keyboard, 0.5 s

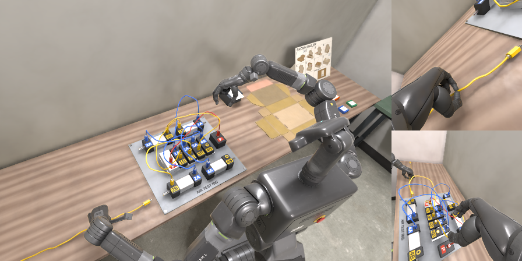R 198 712 779, -8 95 -30, -97 -1 23, 45, tips 15 17 124, 24 76 125, 6 77 125, -10 40 66, -21 39 59. L -274 1032 342, 1 100 -1, 44 -1 -90, 0, tips 18 -38 107, 19 -53 108, 6 -44 65, -10 -41 58, -22 -41 52. Base. Camera 1863, 7 76 64, 100 -10 0

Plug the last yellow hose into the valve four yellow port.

L> d8 r118 w5 i3 e3 middle 0 -1 -1 ring 0 -2 -2
